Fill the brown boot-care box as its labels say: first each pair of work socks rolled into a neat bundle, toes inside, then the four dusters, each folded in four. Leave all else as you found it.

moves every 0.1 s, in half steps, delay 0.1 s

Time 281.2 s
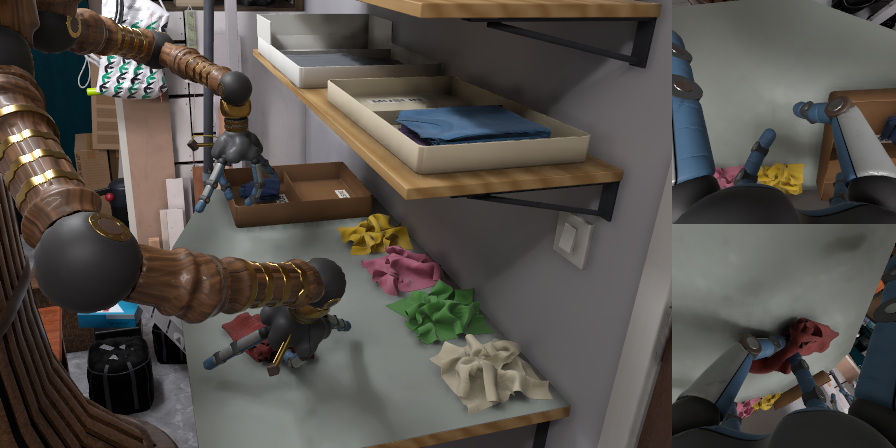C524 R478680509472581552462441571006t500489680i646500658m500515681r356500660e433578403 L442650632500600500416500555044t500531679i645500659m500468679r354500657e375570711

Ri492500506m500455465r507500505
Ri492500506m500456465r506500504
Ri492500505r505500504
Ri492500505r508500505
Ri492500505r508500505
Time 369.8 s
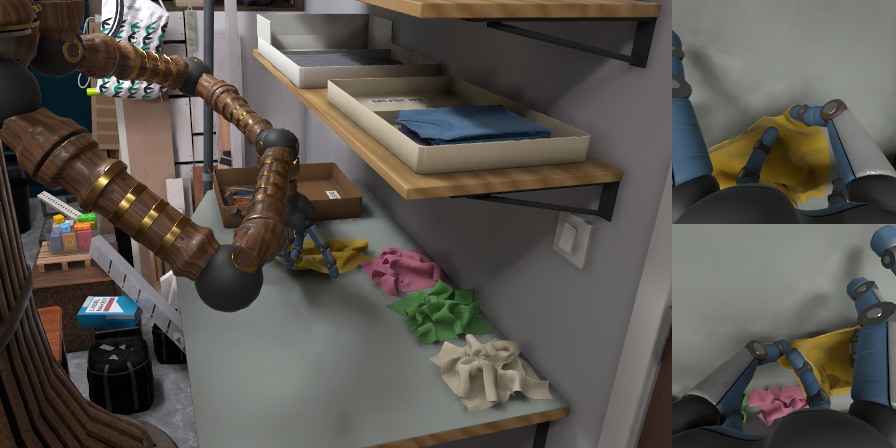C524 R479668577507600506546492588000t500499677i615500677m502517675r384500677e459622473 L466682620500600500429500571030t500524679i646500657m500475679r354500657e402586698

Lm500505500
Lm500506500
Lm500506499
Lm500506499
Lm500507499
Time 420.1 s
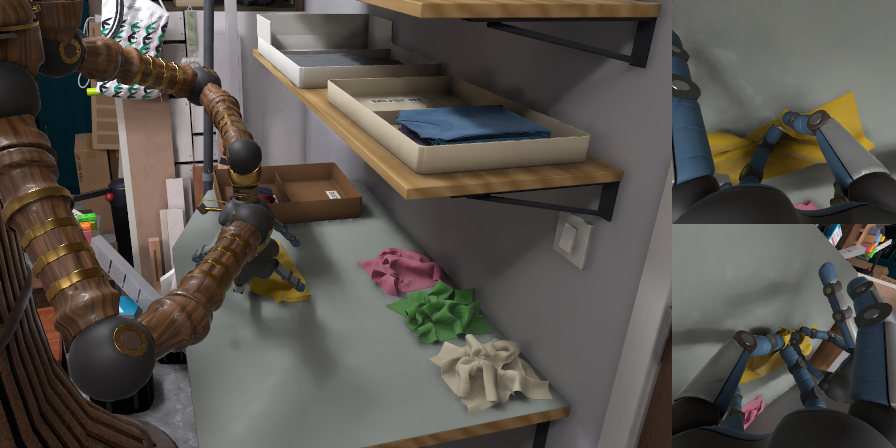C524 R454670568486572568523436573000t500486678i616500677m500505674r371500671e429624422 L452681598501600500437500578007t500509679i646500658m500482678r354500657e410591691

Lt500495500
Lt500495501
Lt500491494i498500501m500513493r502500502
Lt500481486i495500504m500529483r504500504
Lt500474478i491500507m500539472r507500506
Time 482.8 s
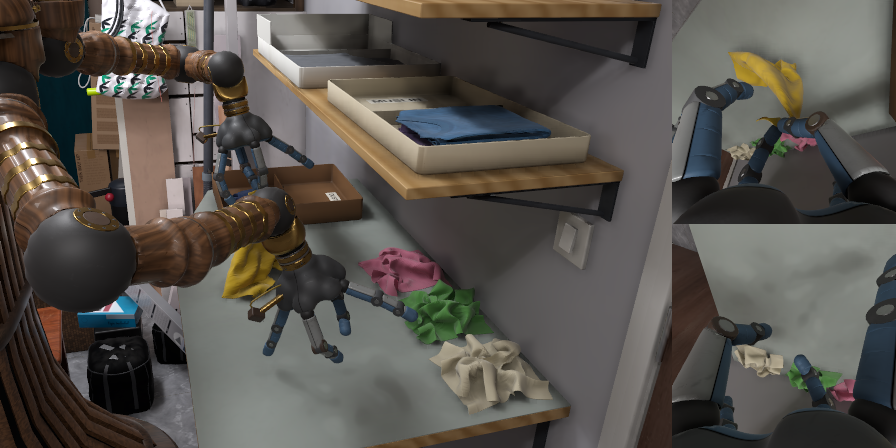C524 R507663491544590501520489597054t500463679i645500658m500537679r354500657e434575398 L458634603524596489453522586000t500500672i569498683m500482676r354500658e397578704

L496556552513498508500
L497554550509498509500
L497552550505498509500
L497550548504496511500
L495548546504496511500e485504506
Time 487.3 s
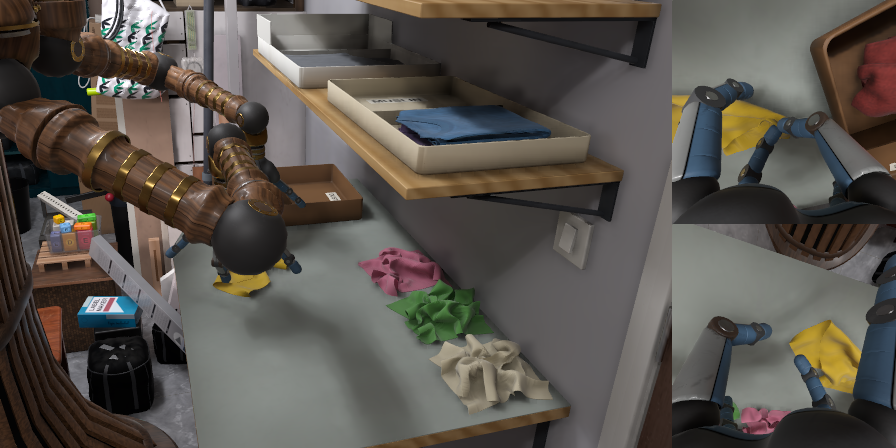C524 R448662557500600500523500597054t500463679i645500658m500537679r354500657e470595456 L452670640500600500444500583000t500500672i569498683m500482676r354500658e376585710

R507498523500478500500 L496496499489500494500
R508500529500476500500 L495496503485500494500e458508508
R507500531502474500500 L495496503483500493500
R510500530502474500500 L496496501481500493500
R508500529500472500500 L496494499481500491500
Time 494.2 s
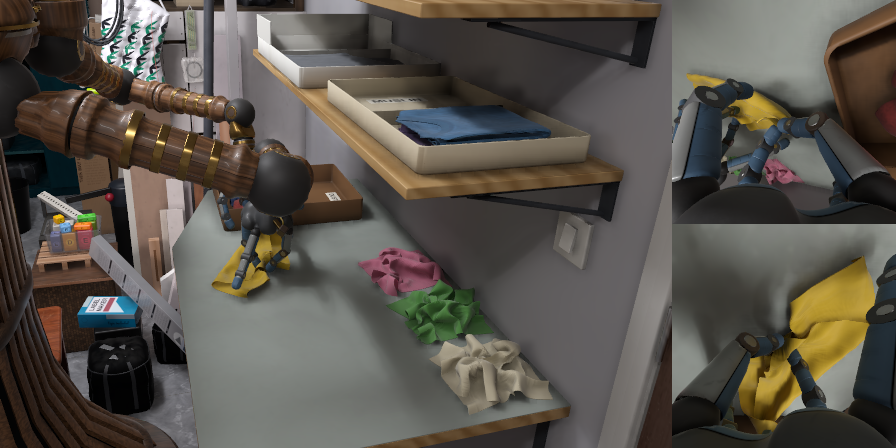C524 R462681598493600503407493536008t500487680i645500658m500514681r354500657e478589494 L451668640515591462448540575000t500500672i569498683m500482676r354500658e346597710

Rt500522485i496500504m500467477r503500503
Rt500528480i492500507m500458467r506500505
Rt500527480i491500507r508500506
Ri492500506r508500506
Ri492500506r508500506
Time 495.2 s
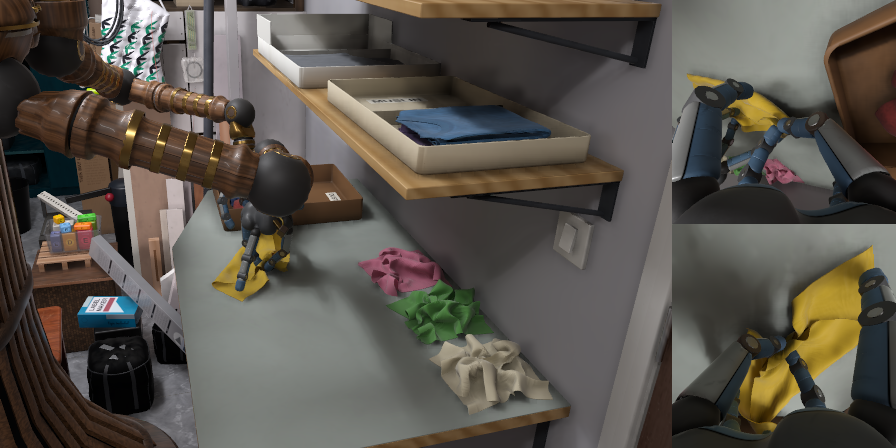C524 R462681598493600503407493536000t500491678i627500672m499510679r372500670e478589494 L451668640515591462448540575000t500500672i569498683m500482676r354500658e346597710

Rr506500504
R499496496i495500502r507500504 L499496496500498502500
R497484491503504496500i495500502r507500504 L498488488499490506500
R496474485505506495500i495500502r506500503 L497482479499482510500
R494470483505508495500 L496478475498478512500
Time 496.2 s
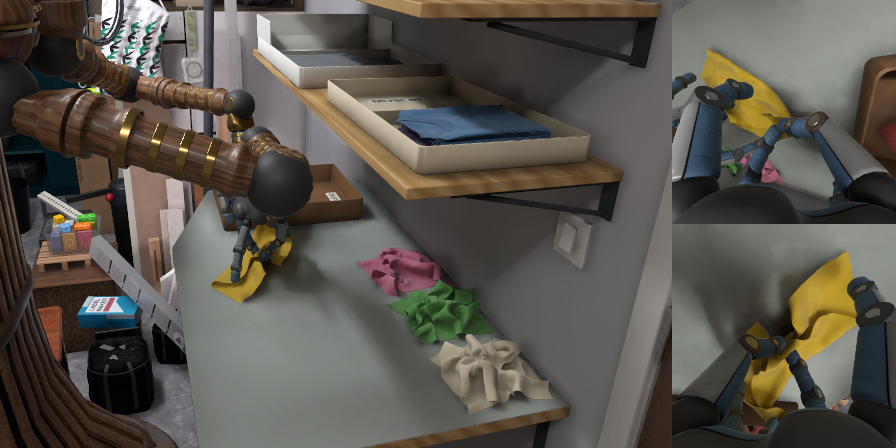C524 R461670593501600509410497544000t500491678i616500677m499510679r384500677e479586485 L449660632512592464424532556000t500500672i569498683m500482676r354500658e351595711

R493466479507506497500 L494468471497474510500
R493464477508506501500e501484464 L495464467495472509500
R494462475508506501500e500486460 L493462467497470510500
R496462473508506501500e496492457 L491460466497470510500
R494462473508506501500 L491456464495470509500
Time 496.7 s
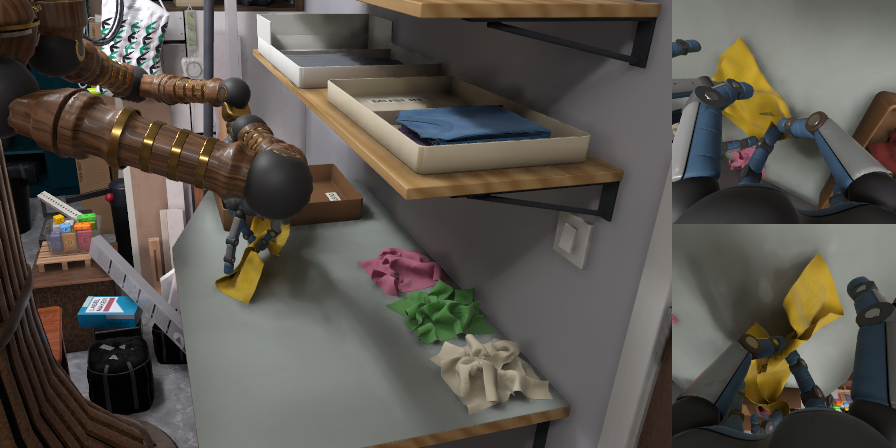C524 R459660587503599516413495550000t500491678i616500677m500510679r384500677e479582475 L448651624513593464408525532000t500500672i569498683m500482676r354500658e355595711

R494460471508506501500 L493456465494468511500
R494460471510506501500 L493456467496466512500
R494460471510506501500 L493454467496466512500e534484501
R493458469510506501500 L493454465496466514500
R493456469508506503500 L493454465498466514500
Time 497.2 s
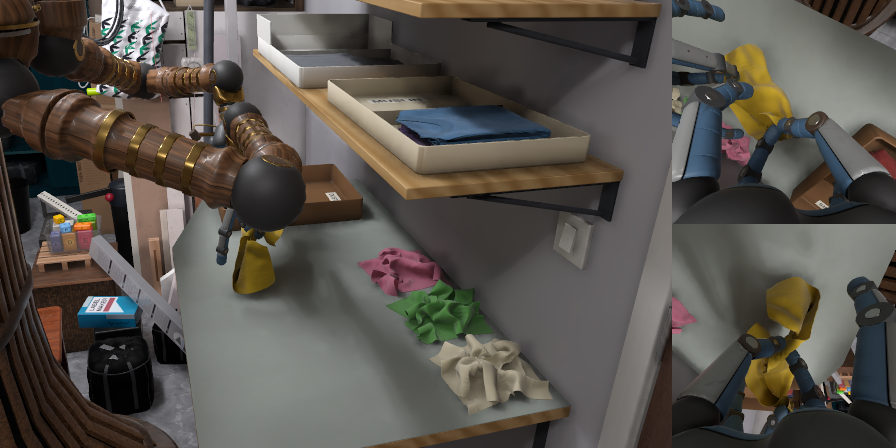C524 R458649579504597525417489554000t500491678i616500677m500510679r384500677e477580461 L446639615514593465401515499000t500500672i569498683m500482676r354500658e362593711

R492458471508506503500 L493454467498466516500
R494458473508506501500 L493452467498468516500
R494456473504506503500 L493454469498468514500
R494458473501504504500e494478473 L492456471498466514500
R494458475501502504500e495472477 L494460475498468514500
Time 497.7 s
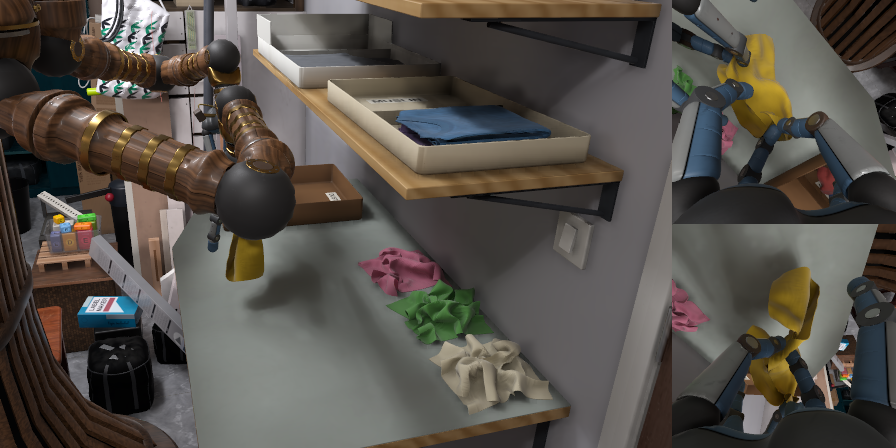C524 R457637572503595531420484558000t500491678i616500677m500510679r384500677e473578449 L445626606512594468406501467000t500500672i569498683m500482676r354500658e375587710

R494458475499502504500e496480475 L497462479496468514500
R494460475499502506500e495482481 L498466484496468514500
R493460477 L498470488498470512500
R493462481501502504500 L500474488500472512500e529468498
R494462483501502504500 L500476488500472512500e527470498
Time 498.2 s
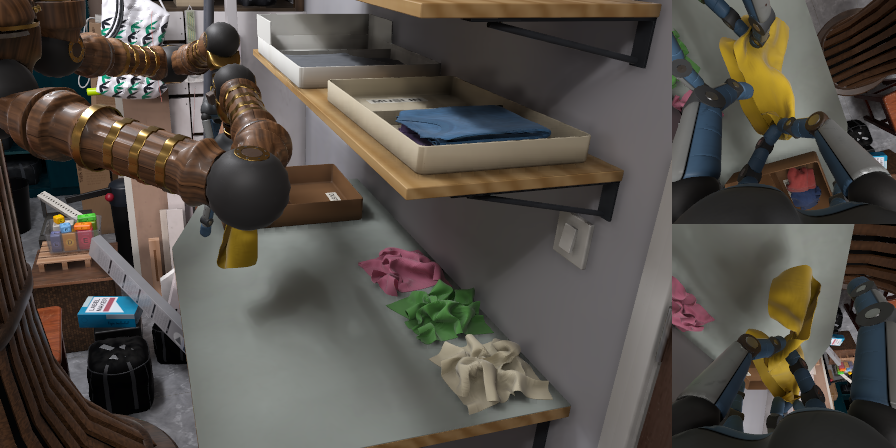C524 R455626566500595531422481560000t500491678i616500677m500510679r384500677e472571442 L444616602510595470421489440000t500500672i569498683m501482676r354500658e385580708

R496464483499502504500 L500478490500474510500
R496464485497502504500 L497480491499474510500
R496464489497500504500 L499480494499474508500
R496466489497500504500 L499482494501476508500
R498466490497500504500 L499484494500478510500
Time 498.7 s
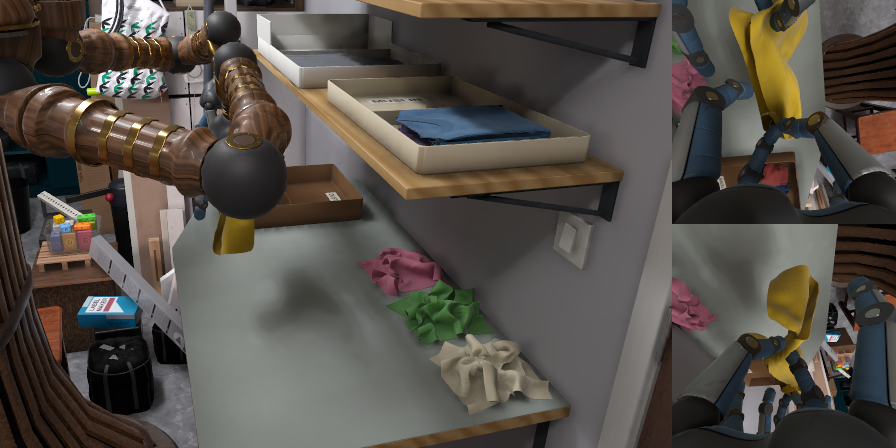C524 R454616562497595530424479561000t500491678i616500677m500510679r384500677e471566439 L444611600508596472441482421000t500500672i569498683m501482676r354500658e391573708

R497466491495500503500 L499486496499478510500
R497468493495500503500 L499486496499478508500
R497472493 L498488498501480506500
R499482496500498502500 L498494498499488504500
hold
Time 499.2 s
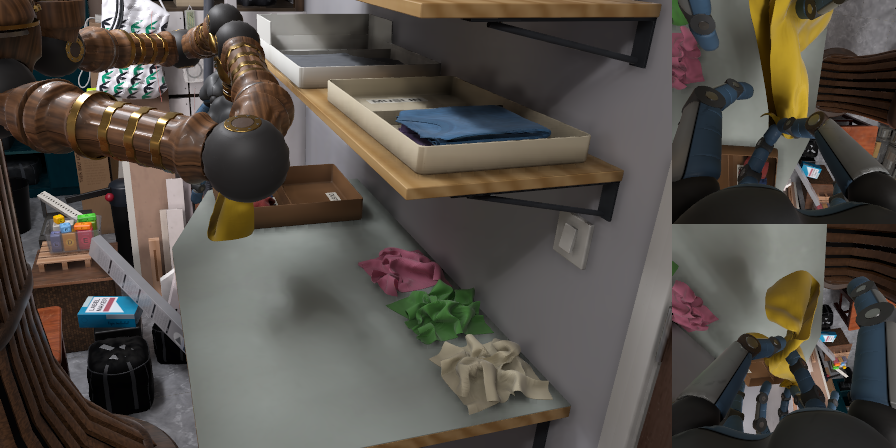C524 R454607560495596527424479561000t500491678i616500677m500510679r384500677e472560440 L445608599506596473460478411000t500500672i569498683m501482676r354500658e395568707

R498500500500500500500 L498498500500500500500
L498498500
hold
R498498498
hold
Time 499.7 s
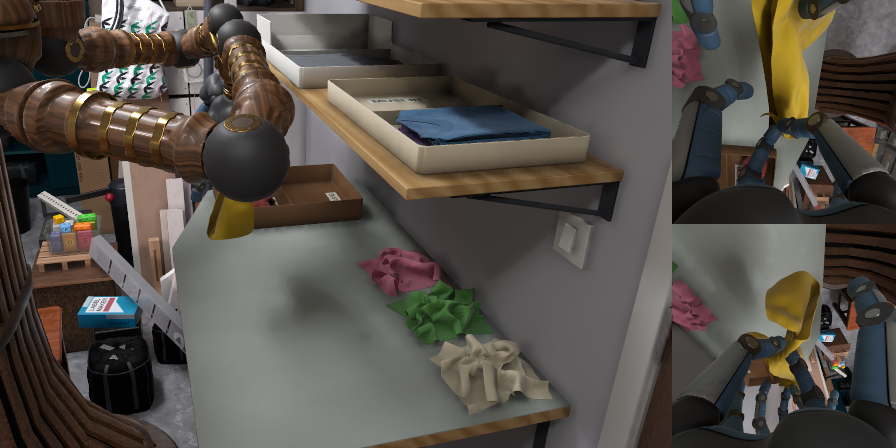C524 R454607560494596527424478561000t500491678i616500677m500510679r384500677e472560440 L445607599506596473460477411000t500500672i569498683m501482676r354500658e394569707

hold
hold
hold
Rt500525481m500461469
R499500496t500512489i509500496m500477481r491500496
R499500494t500488498i520500489m500506495r483500491
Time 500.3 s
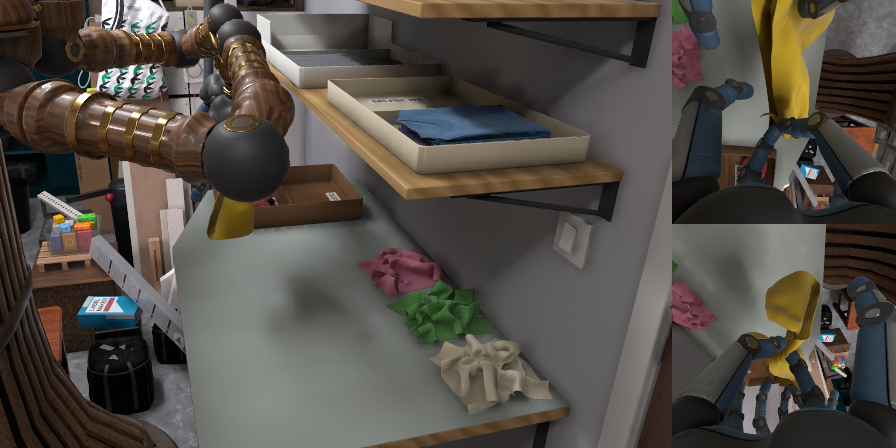C524 R454607560494596527424478561000t500491678i616500677m500510679r384500677e472560440 L445608599506596473460477411000t500500672i569498683m501482676r354500658e394569707

R499498494502500500500t500474502i523500486m500525500r473500483
Rt500472503i520500486m500530503r480500486e497500493
R499498496i513500489m500525505
R499500496t500494500i508500493m500511502r495500495
R499498494502500500500m500502501
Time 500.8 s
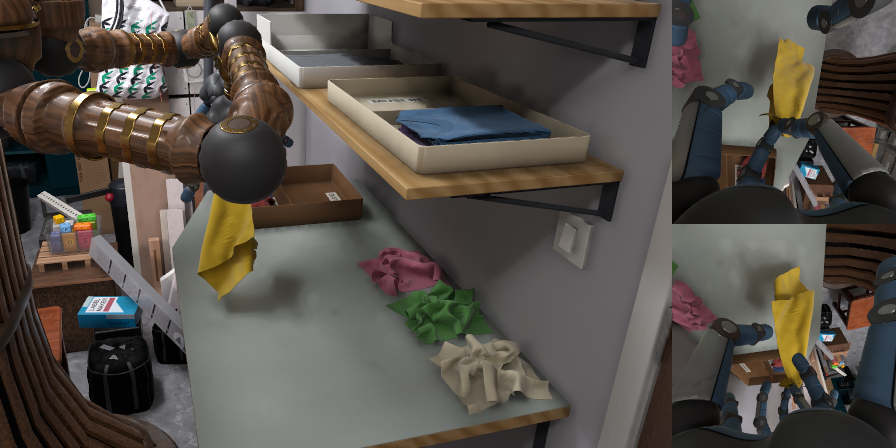C524 R454607559494596528424478561053t500463679i642500661m500535678r359500662e471560438 L445608599506596473460477411000t500500672i569498683m501482676r354500658e394569707

R500496486504504503500t500502500m500499500
R501494480506508503500t500501500r497500497
R502492476506508503500
R504494474505510505500r494500495
R506504473507514507500r493500494 L498496498
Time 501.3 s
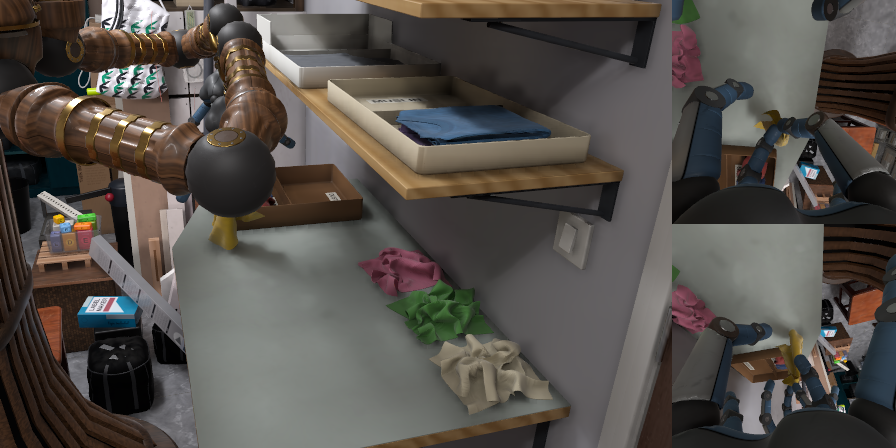C524 R455606555494595532427474563054t500463679i646500657m500537679r361500664e467563432 L445608599506596473460477411000t500500672i569498683m501482676r354500658e394569707

R509512469509516509500 L500494498498500498500
R509516465509518509500e457534447 L502492498
R509516465507520509500 L502490498498500498500
R509518465507522509500 L502490498498500498500
R511518467508522511500 L502490498498500498500
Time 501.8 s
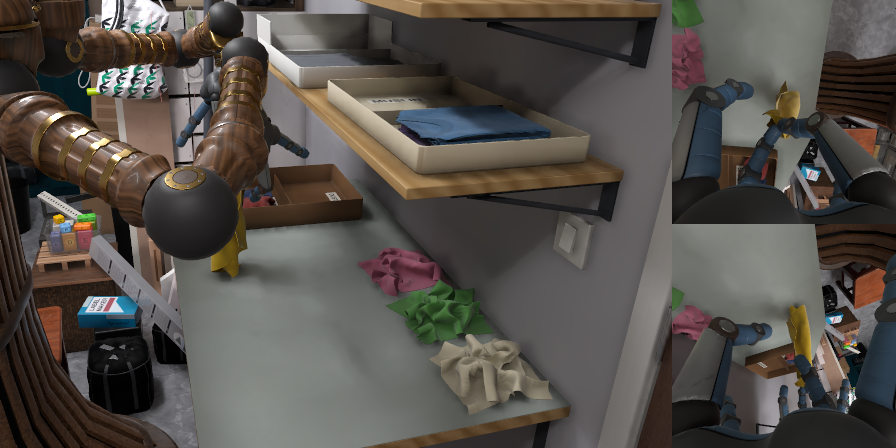C524 R458609547492591540441463572054t500463679i646500657m500537679r354500658e457571418 L445606599507596472460477411000t500500672i569498683m501482676r354500658e394569707

R511518467508522511500 L502490498498500498500
R509520469506522511500 L502488498498500498500
R508522471508522511500 L502488498496500497500
R510524475508524511500 L504488499496500497500
R507524483508526511500 L504488499496500497500
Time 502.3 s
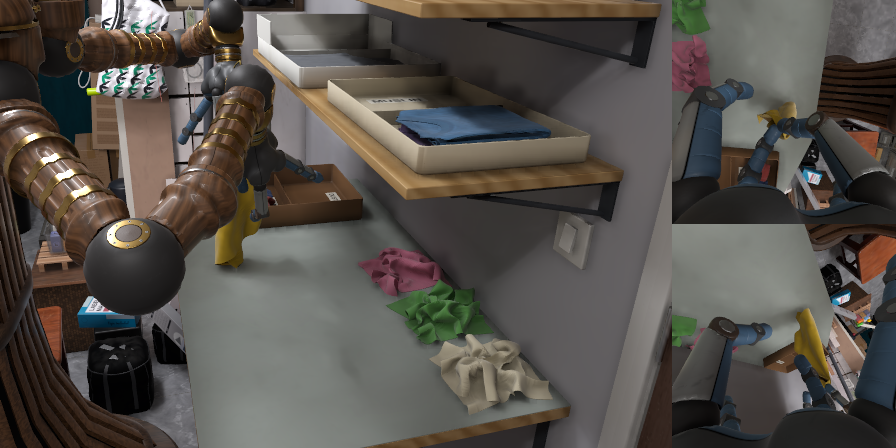C524 R461615538491587549462451579054t500463679i646500657m500537679r354500658e442584407 L447603598509595469459475412000t500500672i569498683m501482676r354500658e394569707

R506524489508526511500 L502488500
R505528493508526515500e463534488 L502490500498498498500
R505530497505526519500 L504490499499498496500
R504532501505526521500 L502490498497500495500
R504534501505526521500 L502490498
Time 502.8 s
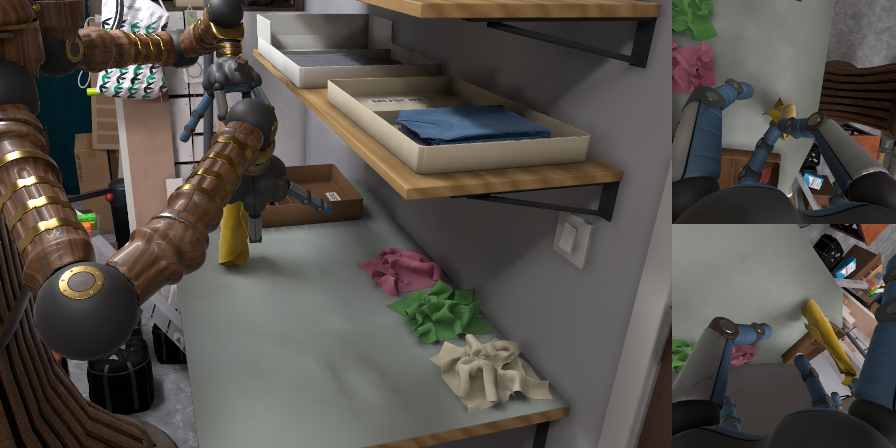C524 R464623535493581558491442581054t500463679i646500657m500537679r354500658e431595403 L448600598512594467460474412000t500500672i569498683m501482676r354500658e393569707

R504534501505526521500 L502490500498500498500
R504534501505526521500 L502490500498500498500e500494500
R504534499505526523500 L502492498e499496504
R502534498505526523500 L500492498498500498500
R504534501505528521500
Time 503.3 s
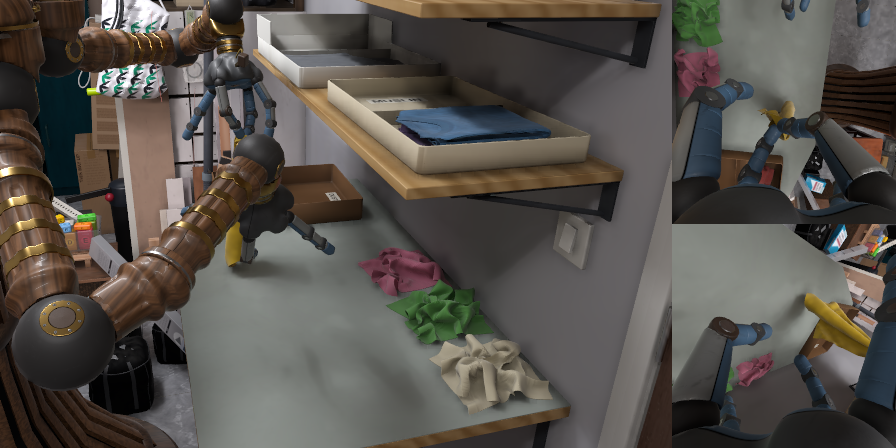C524 R465633536491576564524440576054t500463679i646500657m500537679r354500658e422606403 L450598597514593465459473413000t500500671i569498683m501482676r354500658e393568708

R502530500505526521500
R500526500505526521500
R502522500505526521500e473522504
R502520502503522521500e483516506
R501518504501520520500e493514507
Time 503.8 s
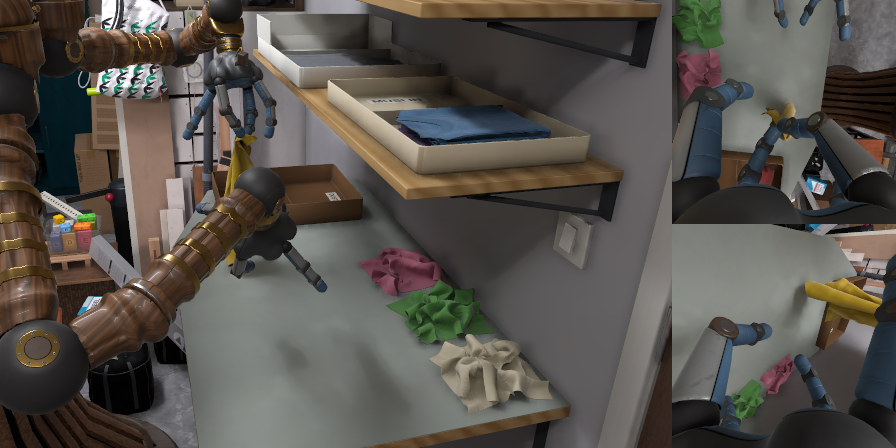C524 R467641536492571570555445562054t500463679i646500657m500537679r354500658e413615404 L450597597514593465458473413000t500500671i569498683m501482676r354500658e393568708

R499516508501520522500
R499514510499520522500
R498512514499520520500
R496510516499518518500 L498498502
R495510518499518518500
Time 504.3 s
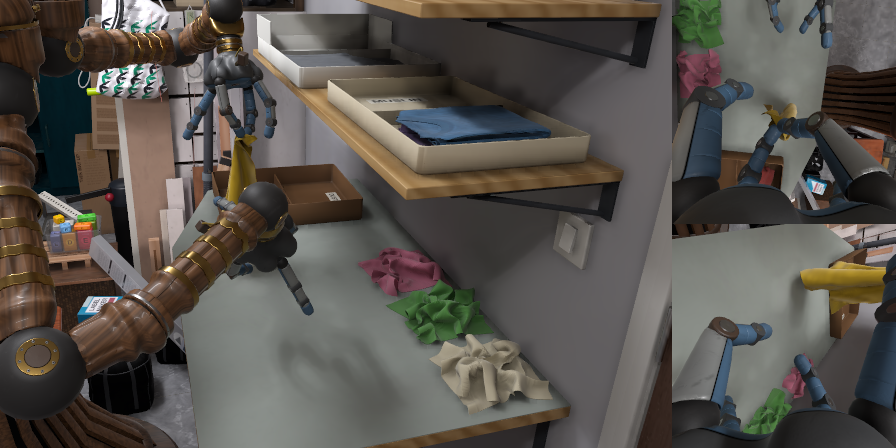C524 R467646539491569572577459549054t500463679i646500657m500537679r354500658e412619406 L450598597514593465459473413000t500500671i569498683m501482676r354500658e392568708

R495510518499518518500 L498498500
R495508518500516516500
R495506518502514516500
R495504518502514516500
R495504518500514514500
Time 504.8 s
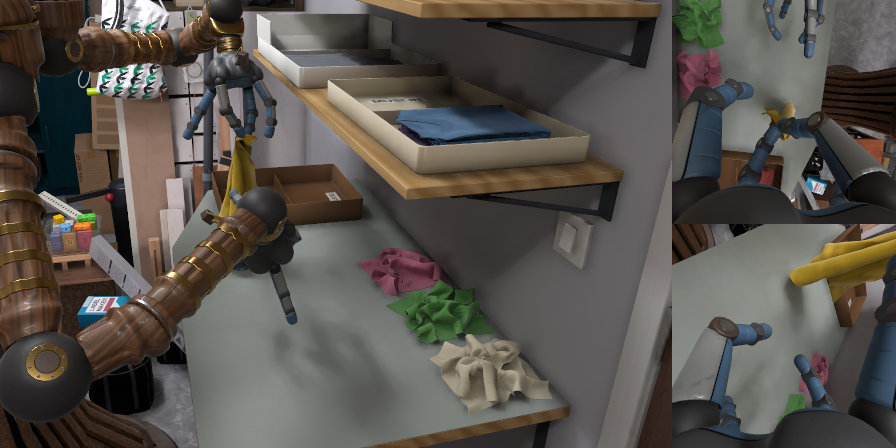C524 R466648544491567573590473535054t500463679i646500657m500537679r354500658e412623410 L450597597514593465459473413000t500500671i569498683m501482676r354500658e393568708

R497502510499510508500
hold
hold
hold
hold
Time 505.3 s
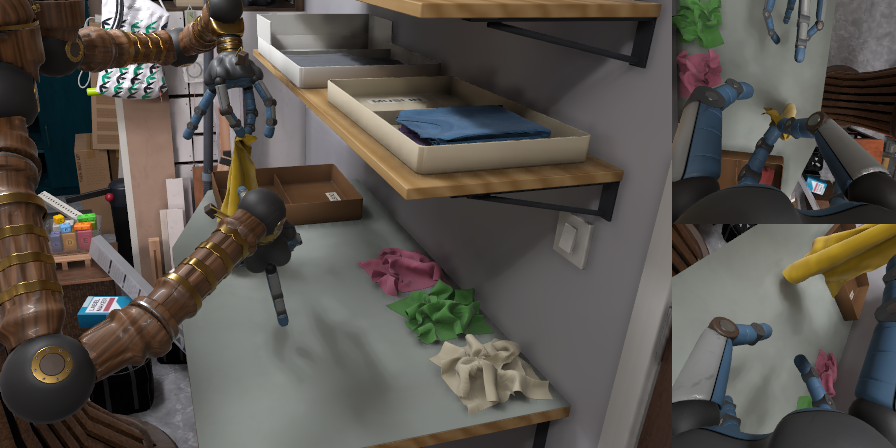C524 R466649546492567574594480529054t500463679i646500657m500537679r354500658e412624411 L450597597514593465459473413000t500500671i569498683m501482676r354500658e393568708

hold
hold
hold
hold
hold
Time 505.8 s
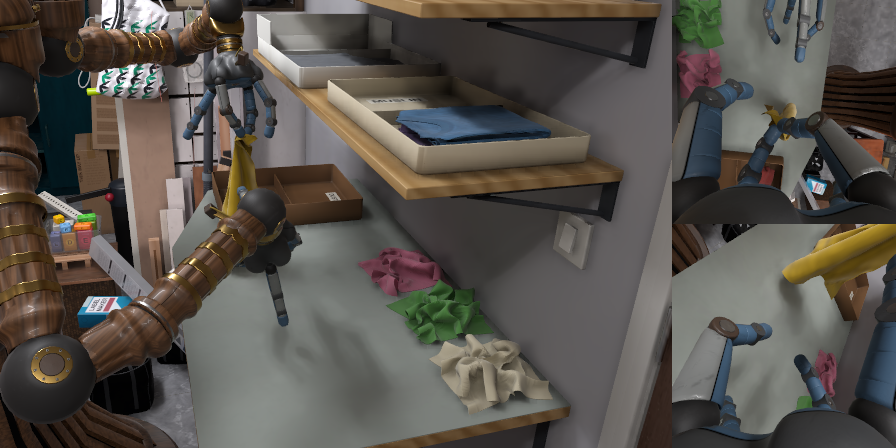C524 R466649546492567574594480529054t500463679i646500657m500537679r354500658e412624411 L450597597514593465459473413000t500500671i569498683m501482676r354500658e392568708

hold
hold
hold
hold
hold
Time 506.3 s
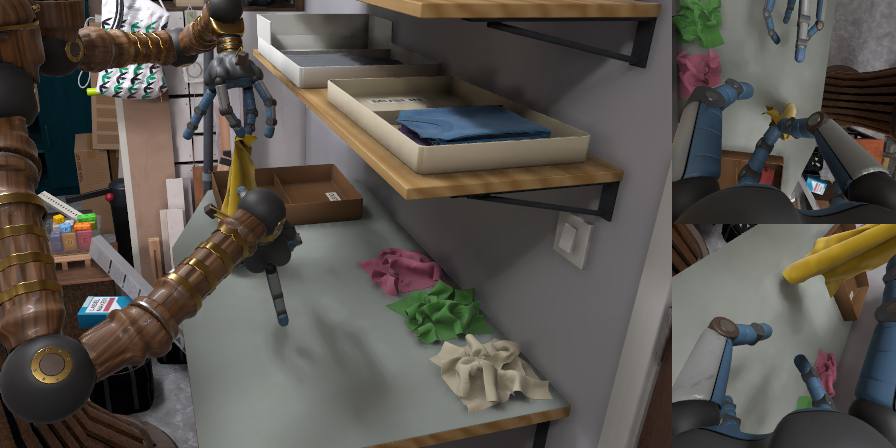C524 R466649546492567574594480529054t500463679i646500657m500537679r354500658e412624411 L450597597514593465459473413000t500500671i569498683m501482676r354500658e392568708

hold
hold
hold
hold
hold
hold
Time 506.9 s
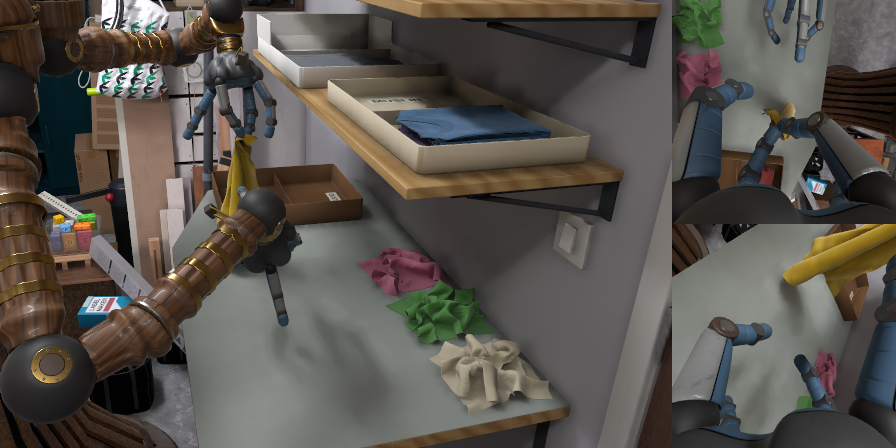C524 R466649546492567574594480529054t500463679i646500657m500537679r354500658e412624411 L450597597514593465459473413000t500500671i569498683m501482676r354500658e393568708

hold
hold
hold
hold
hold
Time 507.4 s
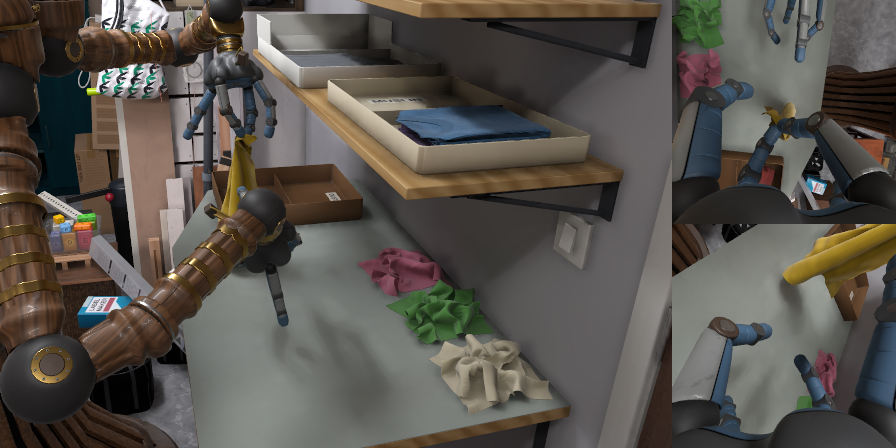C524 R466649546492567574594480529054t500463679i646500657m500537679r354500658e412624411 L450597597514593465459473413000t500500671i569498683m501482676r354500658e393568708

hold
hold
hold
hold
hold
hold
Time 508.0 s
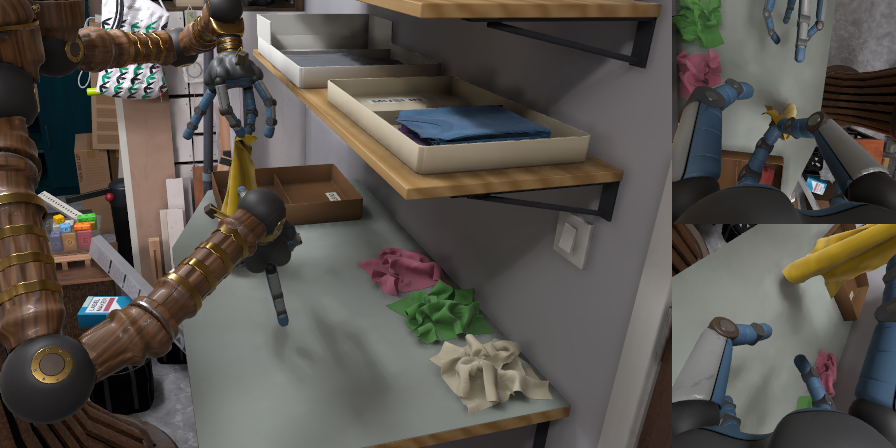C524 R466649546492567574594480529054t500463679i646500657m500537679r354500658e412624411 L450597597514593465459473413000t500500671i569498683m501482676r354500658e392568708

hold
hold
hold
hold
hold
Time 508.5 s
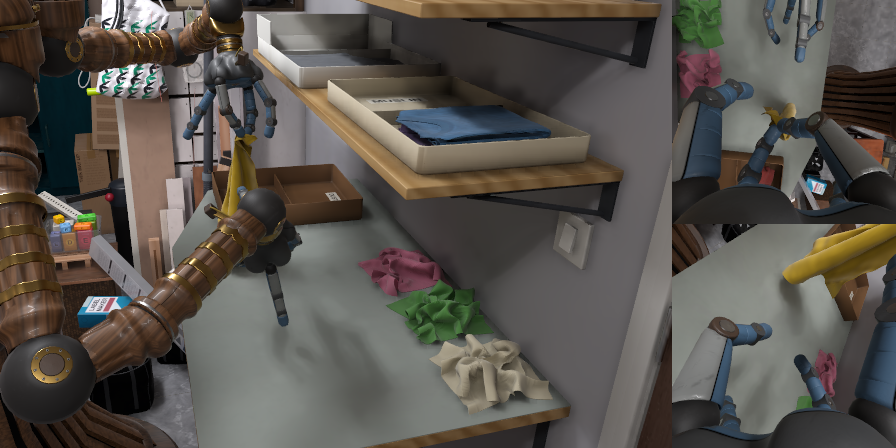C524 R466649546492567574594480529054t500463679i646500657m500537679r354500658e412624411 L450597597514593465459473413000t500500671i569498683m501482676r354500658e392568708

hold
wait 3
Rr495500495
Rr503500503
Rr514500512
Rr514500512
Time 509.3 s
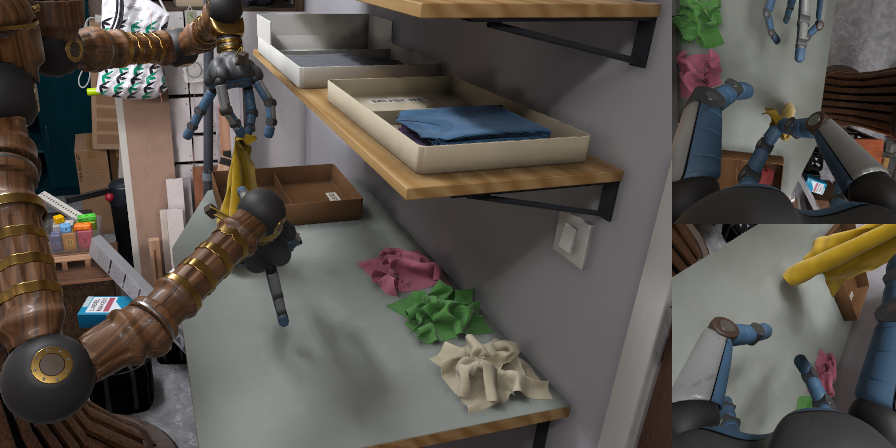C524 R466649546492567574594480529054t500463679i646500657m500537679r355500658e412624411 L450597597514593465459473413000t500500671i569498683m501482676r354500658e392568708

Rr512500509
Rr506500504
Rr506500504
Rr507500504
hold
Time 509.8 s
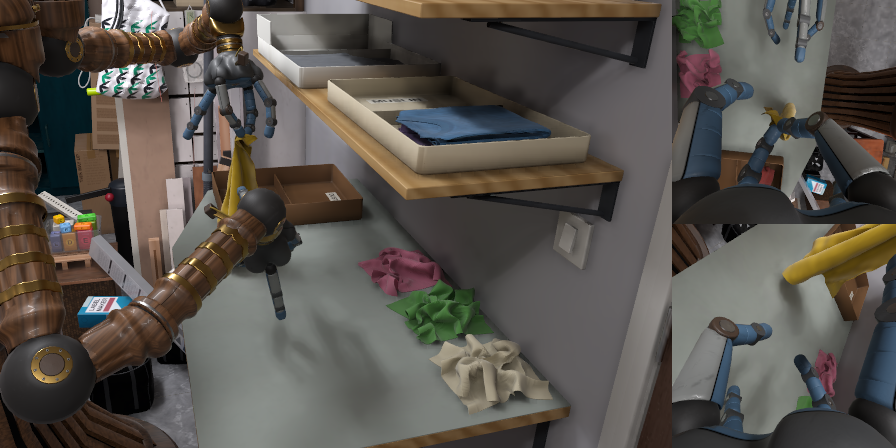C524 R466649546492567574594480529054t500463679i646500657m500537679r371500671e412624411 L450597597514593465459473413000t500500671i569498683m501482676r354500658e392568708

hold
Rr504500502
Rr505500502
R496500501
Rr505500502
Rr505500502
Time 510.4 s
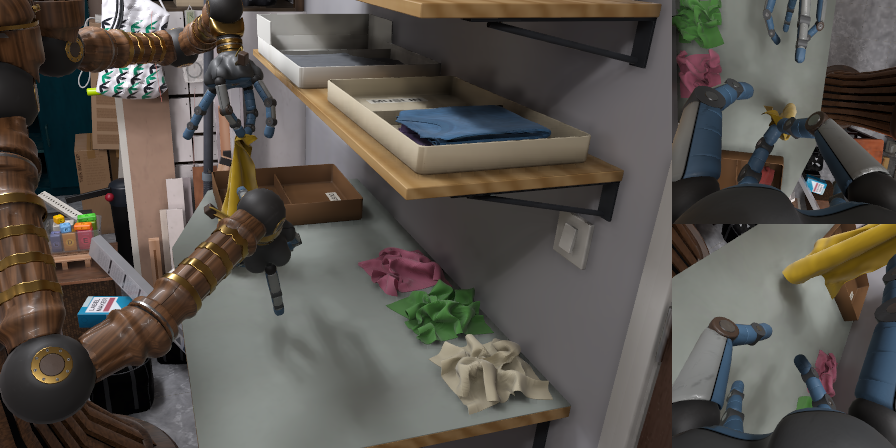C524 R466649546492567574594480529054t500463679i646500657m500537679r381500676e412624411 L450597597514593465459473413000t500500671i569498683m501482676r354500658e392568708

Rr505500502
Rr505500501
Rr504500501
R497498504504500503500r504500501 L498498500501508496500
R497498508507500505500r505500501 L498500502503518494500
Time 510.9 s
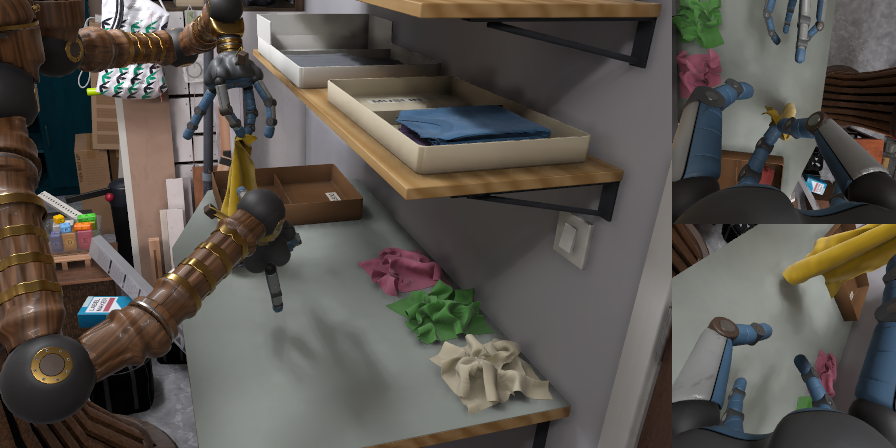C524 R466649546492567574594480529054t500463679i646500657m500537679r388500678e412624411 L450597597514592465458474413000t500500671i569498683m501482676r354500658e393568708

R497500508507500505500r505500501 L496500501503522492500
R497502508507500505500r505500501 L496498499503522492500
R495500507509500505500r505500501 L498498502505522493500
R495500509509502505500r505500501 L498498502505524491500
R497500510509502505500r505500500 L496500499503526490500
